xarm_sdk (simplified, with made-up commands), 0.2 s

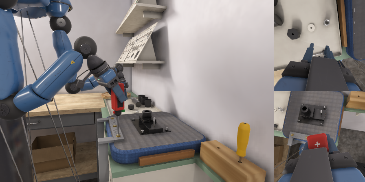R 436 -122 236, 46 31 -83, 56 -83 1, 46. L 436 358 118, 21 -4 -98, -20 -98 0, 39. Base. Camera 491 -733 368, 3 98 -17, 100 -3 1
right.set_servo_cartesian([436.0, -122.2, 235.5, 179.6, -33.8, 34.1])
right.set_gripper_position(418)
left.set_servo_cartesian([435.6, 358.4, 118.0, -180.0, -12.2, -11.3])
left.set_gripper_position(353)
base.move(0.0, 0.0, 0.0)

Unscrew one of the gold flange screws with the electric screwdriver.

right.set_servo_cartesian([437.3, -122.4, 225.7, 179.8, -33.0, 34.0])
right.set_gripper_position(328)
left.set_servo_cartesian([437.2, 358.0, 117.5, -180.0, -12.0, -11.3])
base.move(-0.2, 0.0, 0.0)
